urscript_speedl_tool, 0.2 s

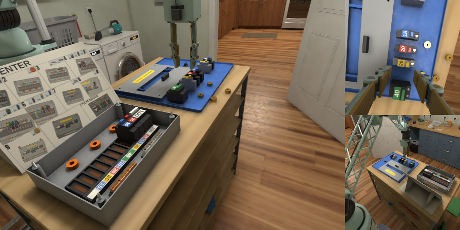R 27 288 835, -1 100 -1, 89 0 -46, 60. Base. Camera 1312, -5 55 83, 100 9 0

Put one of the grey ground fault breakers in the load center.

speedl(in_tool([0.074, 0.006, 0.077, 0.00, 0.00, 0.00]), a=5)
rq_move(168)
set_base([0.000, 0.000, 0.00])
